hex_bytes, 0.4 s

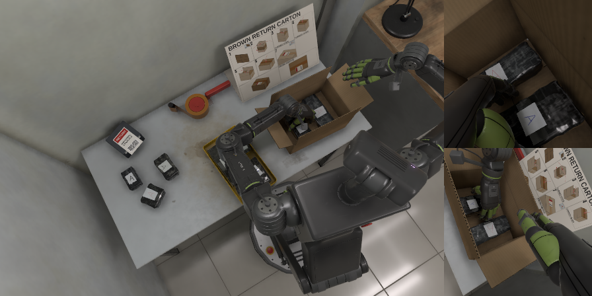R 474 1153 565, 26 96 -13, -84 29 45, 30, tips 55 104 74, 27 143 97, 4 153 102, -17 145 97, -40 123 85. L 259 1431 525, -10 97 -21, -88 -18 -44, 93, tips 15 5 124, 21 -99 126, 4 -106 125, -13 -99 122, -28 -99 105. Base. Camera 1482, -6 96 28, 100 6 0

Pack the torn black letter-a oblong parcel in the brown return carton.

800800800800800800AF78008008008008008008008008008008008008008008008988CA3A2800800800113800800800800800800800850812800800800800800800800800800
